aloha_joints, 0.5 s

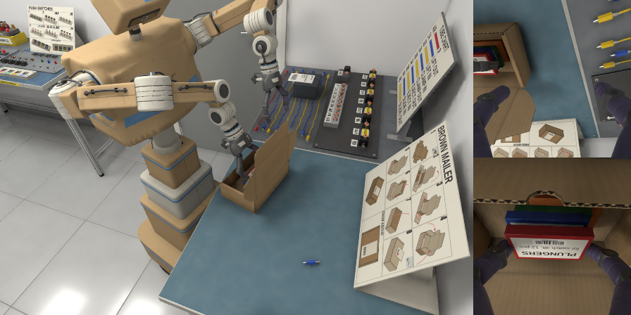R joints 105 -16 -116 79 -65 -14 95, 483 5 909, 53 1 -85, -1 100 0, 79, tips 0 -51 146, 0 44 146. L joints 121 33 -107 111 -69 7 78, 444 198 1020, 30 -14 -94, 4 99 -13, 97, tips 0 57 146, 0 -56 147. Torso joints 491. Base. Camera 896 -559 1643, -48 54 -69, 79 60 -8
[2.115, 0.579, -1.875, 1.938, -1.197, 0.125, 1.358, 0.77, 0.000, 0.057, 0.146, 0.000, -0.056, 0.147, 1.825, -0.272, -2.032, 1.373, -1.142, -0.243, 1.658, 0.63, 0.000, -0.051, 0.146, 0.000, 0.044, 0.146, 0.491, 0.000, 0.000, 0.000]

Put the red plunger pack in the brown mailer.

[2.115, 0.579, -1.875, 1.937, -1.197, 0.125, 1.356, 0.72, 0.000, 0.050, 0.146, 0.000, -0.051, 0.147, 1.810, -0.270, -2.040, 1.369, -1.132, -0.256, 1.654, 0.51, 0.000, -0.039, 0.146, 0.000, 0.026, 0.144, 0.491, 0.000, 0.000, 0.000]
